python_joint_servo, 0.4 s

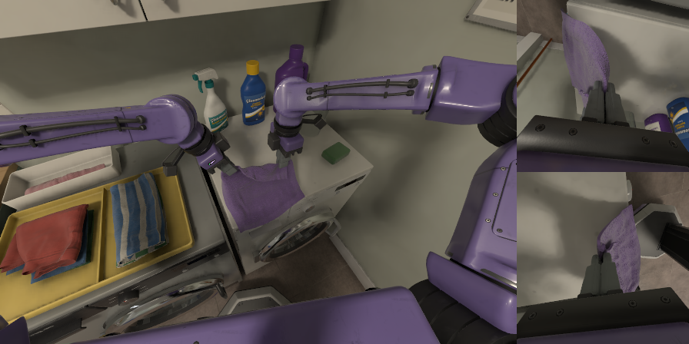R joints 134 31 50 104 -30 -85 -28, 480 -134 140, -1 0 -100, -96 -27 1, 5. L joints 130 36 62 113 -42 -61 8, 453 22 169, 12 -40 -91, 96 29 0, 6. Torso joints 706. Base. Head -8 52. Camera 124 -11 565, 61 -9 -79, -14 -99 0
right.servo_j([2.347, 0.541, 0.869, 1.808, -0.529, -1.484, -0.488])
right.gripper.move(0.005)
left.servo_j([2.263, 0.632, 1.091, 1.979, -0.725, -1.072, 0.143])
left.gripper.move(0.006)
torso.move(0.706)
base.move(0.000, 0.000, 0.000)
head.move(-0.140, 0.909)

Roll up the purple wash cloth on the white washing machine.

right.servo_j([2.222, 0.432, 0.863, 1.631, -0.553, -1.434, -0.519])
right.gripper.move(0.000)
left.servo_j([2.133, 0.608, 1.063, 1.828, -0.763, -1.058, 0.008])
left.gripper.move(0.007)
head.move(-0.138, 0.909)
